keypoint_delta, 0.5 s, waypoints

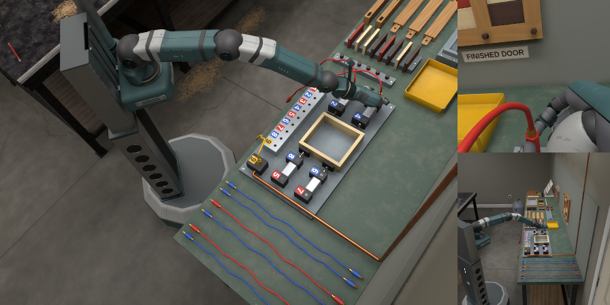R 361 1191 834, 60 67 43, 60 -3 -80, 3, tips 19 33 107, 18 57 109, 7 45 63. Base. Camera 2100, -14 87 48, 99 16 0

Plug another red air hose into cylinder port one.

R498505501504502493500501501t502522486i506478482m500500500 B500500500
